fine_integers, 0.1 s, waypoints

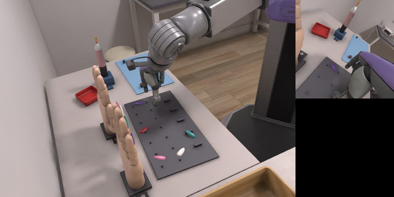R 626 -324 847, 13 4 -99, -62 -77 -12, 42, tips 15 6 120, 15 89 121, 6 36 87, -9 32 78, -19 32 71. Base. Camera 1126 35 1312, -64 -47 -61, -52 85 -11
62627,-32402,84724,-28770,10238,-1710,4167,1521,621,12042,1479,8948,12138,629,3628,8703,-913,3178,7830,-1874,3198,7073,0,0,0

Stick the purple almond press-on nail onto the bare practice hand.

64061,-32547,85285,-29138,6879,-950,4331,1525,615,12036,1480,8934,12136,618,3682,8642,-828,3156,7713,-1808,3232,7056,-42,30,1
